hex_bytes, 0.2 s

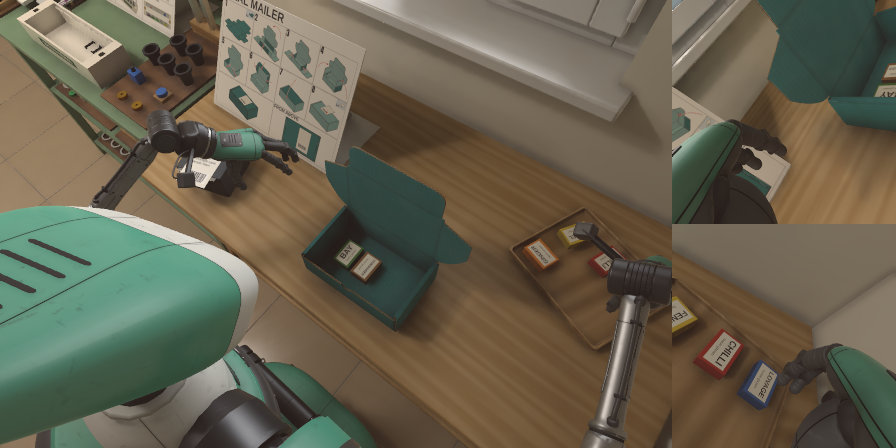R 436 779 292, 4 100 -5, 87 -1 50, 68, tips 15 5 124, 24 88 125, 6 88 125, -10 40 66, -22 39 60. L -218 743 560, 17 98 5, -95 18 -24, 96, tips 16 3 124, 21 -98 126, 0 -119 121, -12 -99 122, -28 -98 106. Base. Camera 870, -8 86 51, 100 9 0

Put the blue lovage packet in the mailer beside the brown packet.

825A4383E7E18088594A9800800800800800800800800800800800800800800800800800800800800800006800800800800800800800800800800800800800800800800800800
